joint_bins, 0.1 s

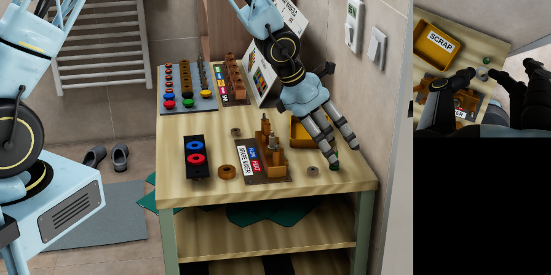R joints 18 33 -10 115 20 7 79, 694 -316 105, 37 -22 -90, -54 -84 -1, 26, tips 0 -26 176, 30 95 176, 0 23 178, -30 97 176. Torso joints 485. Camera -374 -780 724, 70 53 -47, 58 -82 -6

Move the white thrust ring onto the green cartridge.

126 132 125 125 130 129 131 19 128 128 128 128 128 128 128 128 128 128 128 128 128
